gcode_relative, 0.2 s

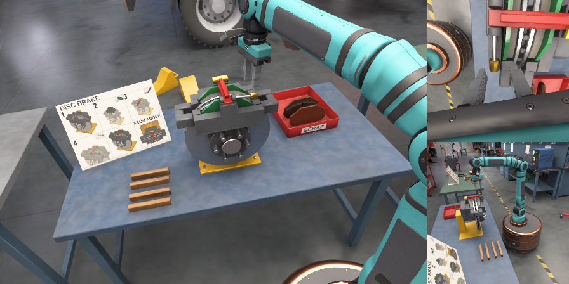R 601 191 428, 1 8 -100, 97 26 3, 38. Base. Camera -136 392 861, 74 -6 -67, -16 -98 -10

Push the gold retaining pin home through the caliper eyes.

G91 G1 X-1.5 Y-3.2 Z-26.6 A0.5 B0.7 C-7.5 S37.7
